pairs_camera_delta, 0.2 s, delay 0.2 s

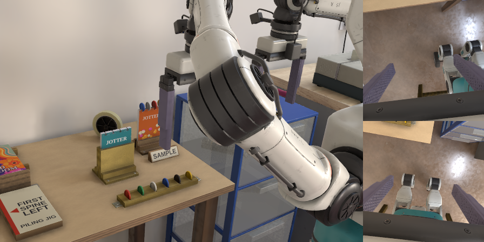R 226 -46 1080, -8 91 40, 80 -19 57, 128. L 25 26 849, -8 91 41, 80 -19 57, 128. Base. Camera 671, 8 -91 -40

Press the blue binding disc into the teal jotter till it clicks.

R: position x=+0 y=-1 z=+4 rotation rx=-0.2 ry=+0.0 rz=-0.1 | L: position x=-2 y=-1 z=+3 rotation rx=-0.2 ry=+0.0 rz=-0.1 | base forward=+68 left=-6 turn_left=-9.8
